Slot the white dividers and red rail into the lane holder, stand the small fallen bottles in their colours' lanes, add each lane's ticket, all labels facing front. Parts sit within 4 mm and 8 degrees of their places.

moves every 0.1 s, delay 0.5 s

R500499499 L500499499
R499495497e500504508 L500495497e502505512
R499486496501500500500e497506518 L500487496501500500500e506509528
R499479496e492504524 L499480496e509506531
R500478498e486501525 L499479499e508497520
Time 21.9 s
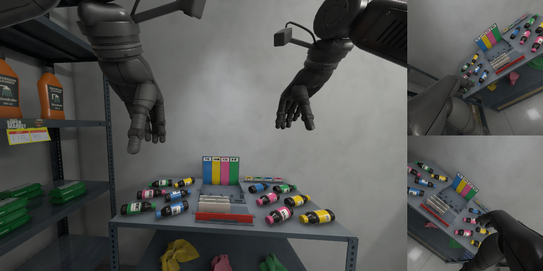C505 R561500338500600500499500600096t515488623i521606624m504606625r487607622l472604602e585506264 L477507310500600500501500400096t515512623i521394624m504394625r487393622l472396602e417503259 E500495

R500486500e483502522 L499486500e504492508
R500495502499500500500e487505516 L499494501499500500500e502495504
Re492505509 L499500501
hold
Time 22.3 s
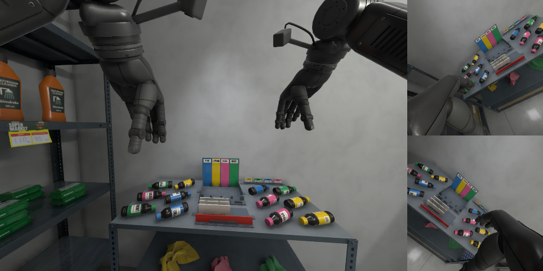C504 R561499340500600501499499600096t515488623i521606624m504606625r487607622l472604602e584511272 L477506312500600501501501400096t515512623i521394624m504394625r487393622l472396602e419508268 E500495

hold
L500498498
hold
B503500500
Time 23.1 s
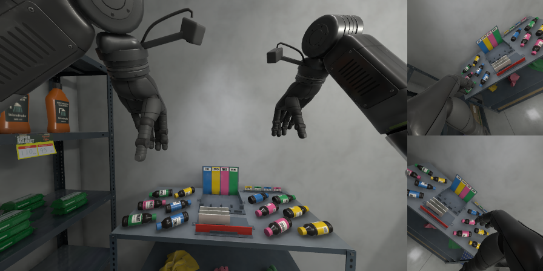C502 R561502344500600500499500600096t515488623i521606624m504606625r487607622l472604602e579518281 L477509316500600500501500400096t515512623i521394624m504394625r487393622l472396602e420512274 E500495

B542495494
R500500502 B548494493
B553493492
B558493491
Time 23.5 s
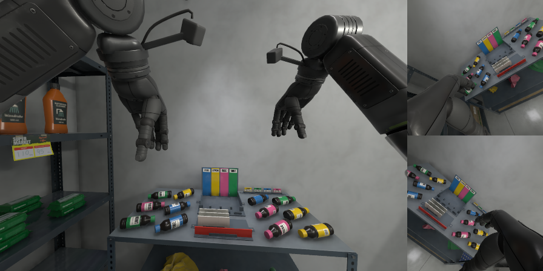C502 R561501344500600500499500600096t515488623i521606624m504606625r487607622l472604602e579518282 L477509316500600500501500400096t515512623i521394624m504394625r487393622l472396602e420512274 E500495

B561492491
B564492490
B564492490
B564492490
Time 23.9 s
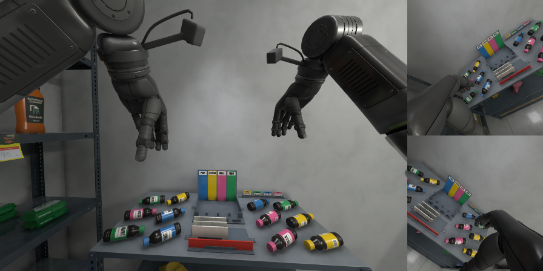C502 R561502344500600500499500600096t515488623i521606624m504606625r487607622l472604602e580518282 L477509316500600500501500400096t515512623i521394624m504394625r487393622l472396602e420512274 E500495

B562492490
B559492490
B556493491
B550494493
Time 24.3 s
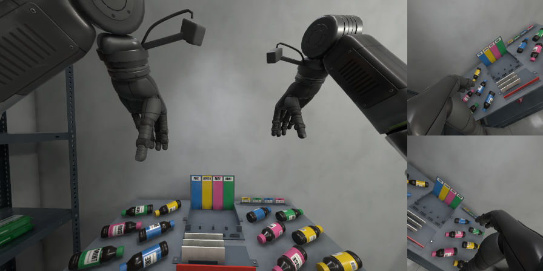C502 R561502344500600500499500600096t515488623i521606624m504606625r487607622l472604602e579518278 L477509316500600500501500400096t515512623i521394624m504394625r487393622l472396602e420512270 E500495

B545495493
B538496494
B530496495
B522497497
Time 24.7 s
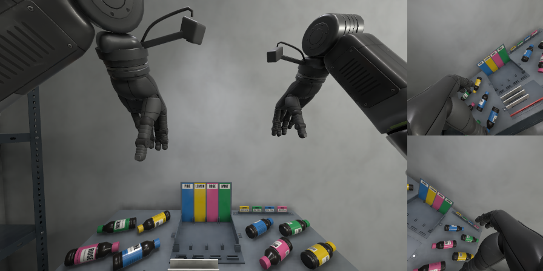C503 R561502344500600500499500600096t515488623i521606624m504606625r487607622l472604602e579517280 L477509316500600500501500400096t515512623i521394624m504394625r487393622l472396602e420512273 E500495

B513498498
hold
hold
hold
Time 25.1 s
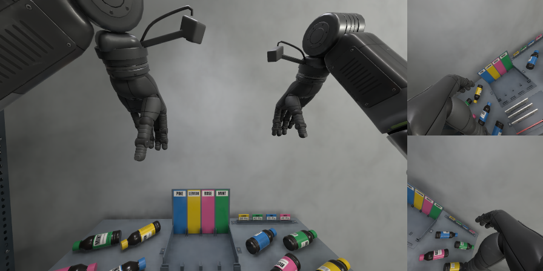C503 R561502343500600500499500600096t515488623i521606624m504606625r487607622l472604602e580517280 L477509315500600500501500400096t515512623i521394624m504394625r487393622l472396602e420512272 E500495

hold
hold
hold
hold
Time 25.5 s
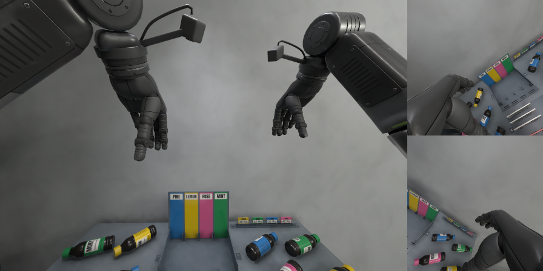C503 R561501343500600500499500600096t515488623i521606624m504606625r487607622l472604602e580517280 L477509315500600500501500400096t515512623i521394624m504394625r487393622l472396602e420512273 E500495

hold
hold
hold
hold
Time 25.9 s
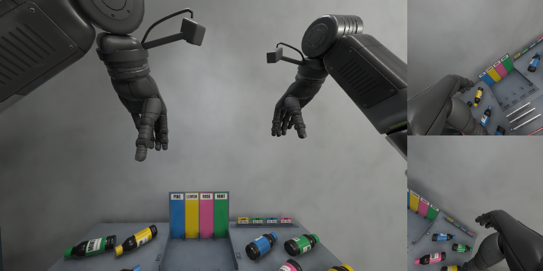C502 R561502344500600500499500600096t515488623i521606624m504606625r487607622l472604602e579518281 L477509316500600500501500400096t515512623i521394624m504394625r487393622l472396602e420512274 E500495

hold
E500511
E502537
E503571
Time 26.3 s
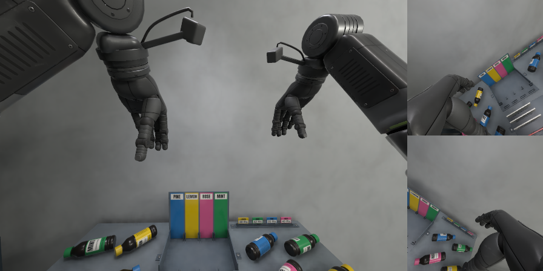C502 R561502344500600500499500600096t515488623i521606624m504606625r487607622l472604602e579518281 L477509316500600500501500400096t515512623i521394624m504394625r487393622l472396602e420512274 E500495

E505604
E505624
E505628
E505615
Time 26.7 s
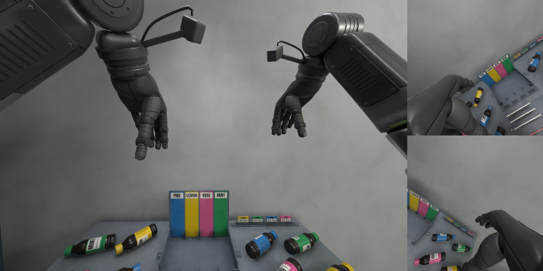C503 R561501344500600500499500600096t515488623i521606624m504606625r487607622l472604602e579517281 L477508316500600500501500400096t515512623i521394624m504394625r487393622l472396602e420512274 E500496

E504585
hold
hold
hold
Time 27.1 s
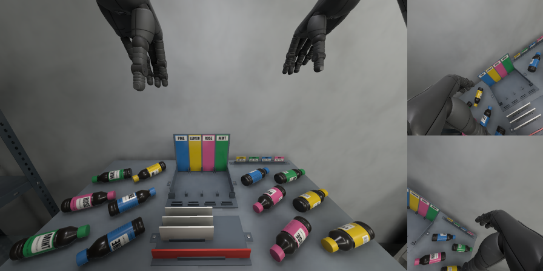C531 R563489344500600500501500600096t515488623i521606624m504606625r487607622l472604602e581505281 L479497317500600500499500400096t515512623i521394624m504394625r487393622l472396602e421500276 E501523

hold
hold
hold
hold
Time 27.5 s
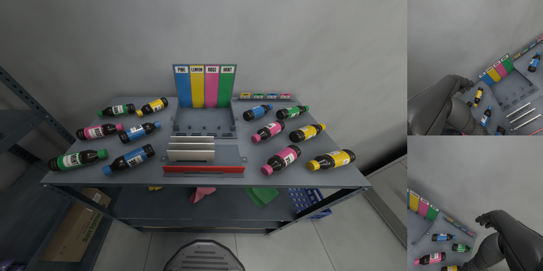C547 R565483346500600500502500600096t515488623i521606624m504606625r487607622l472604602e581499283 L480490321500600500498500400096t515512623i521394624m504394625r487393622l472396602e422493280 E502540

hold
Li501500500r500507501l500501500
Li502500500m501500500r500533498l502518507
Lm502500500r502562474l505549500
Li502500500r502556453l507563475
Lr503533451l505546453
Lr502508471l503518460
Ll500501479
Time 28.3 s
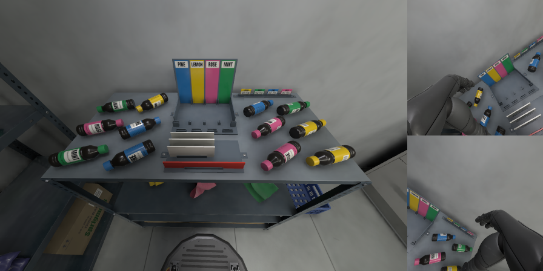C548 R565483346500600500503500600096t515488623i521606624m504606625r487607622l472604602e581499283 L480490321500600500498500400096t515512623i521394624m504394625r487394622l472396602e422493280 E502540

Ll501500496
Lr500499496l501499496
Ri501500500r500494501l500499500
Ri502500500m501500500r500467498l502482507 Lr500500498l500500499
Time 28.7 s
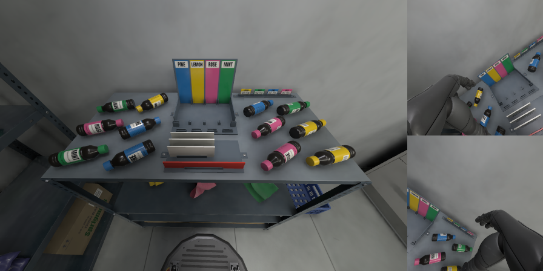C548 R565483346500600500503500600096t515488623i521606624m504606625r487607622l472604602e581499283 L480490321500600500498500400096t515512623i524395624m506394625r490459580l478461582e422493280 E502540

Rm502500500r502438474l505451500 Lr500500499l500500499
Ri502500500m502500500r502444453l507437475
Rr503467451l505454453
Rr502492471l503482460
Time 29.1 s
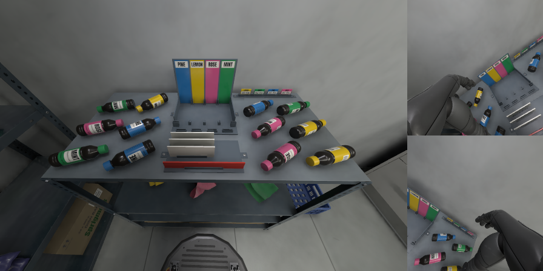C548 R565483346500600500503500600096t515488623i521606624m504606625r487607622l472604602e581499283 L480490321500600500498500400096t515512623i524395624m506394625r490460568l479461561e422493280 E502540

Rl500499479
Rl501500496
R500505496t500505501i500492501m500495500r500501496l501501496e511505500 L501506499t500495501i500508501m500505500e496501500
R502519492500500501500t500510501i500486501m500489500e531518500 L504521500501500501500t500490501i500514501m500511500e489503498
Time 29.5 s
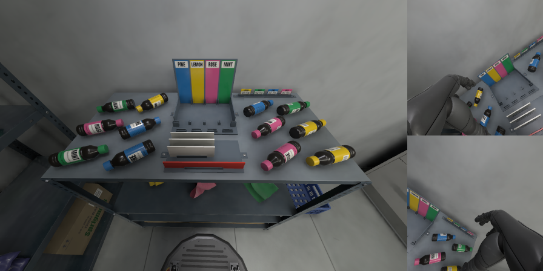C548 R565483346500600500503500600096t515488623i523605624m506606625r488547599l476556603e581499283 L480490321500600500498500400096t515512623i524395624m506394625r490460567l479461559e422493280 E502540

R504537486500500502500t500511501i500486501m500488500l500501498e550533500 L507540502t500489501i500514501m500512500e481504495
R506553482500500504500t500513500i500489500m500488500e561541494 L510556504501500502500t500487500i500511500m500512500e479505494
R507561478500500504500t500512500i500489500m500488500e564540482 L511565504500500502500t500488500i500511500m500512500e482511500
R507567476500499505500t500513500i500489500m500488500e564536469 L512571504501499503500t500487500i500511500m500512500e488516509
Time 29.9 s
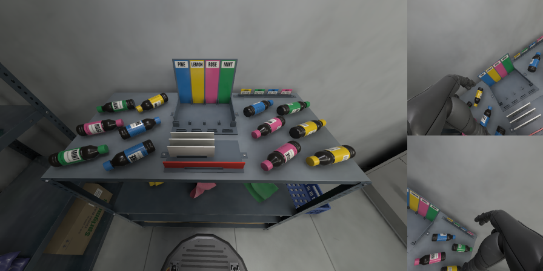C548 R565483346500600500503500600096t515488623i524605624m506606625r490539570l478538562e581499283 L480490321500600500498500400096t515512623i524395624m506394625r490460566l479461559e422493280 E502540

R506569475499499505500t500514500i500489500m500488500e556535466 L512572504t500486500i500511500m500512500e493522517
R505569475499499505500t500512500i500488500m500488500e548539468 L512572505501500502500t500488500i500512500m500512500e497522519
R505570476499500505500t500510500i500488500m500488500e540543471 L512573505501500502500t500490500i500512500m500512500e501523520
R505568477500499505500t500509500i500487500m500488500e536543469 L512573505501500503500t500491500i500513500m500512500e506522520
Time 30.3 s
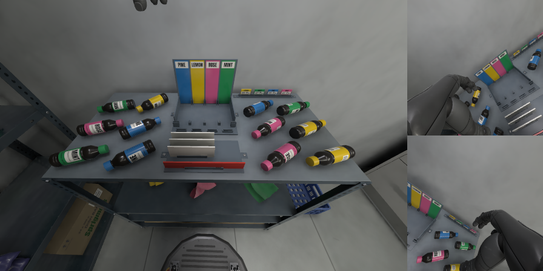C548 R566494343498600501503499600077t515500624i524590626m506594625r490540567l479539560e596508283 L482503322499600501498501400077t515500624i524410626m506406625r490460566l479461559e416495279 E502540

R506568476500499505500t500509500m500488500 L512572505501500503500t500491500m500512500e510524522
R506567476500499505500t500510500i500493500m500490500 L512572505t500490500i500506500m500510500e514524522
R506563477499500504500t500509500m500495500 L511567504501499502500t500491500i500504500m500505500e515527523
R504553481499500503500t500504500m500497500 L509557503t500498499i500504499m500502499e514528521
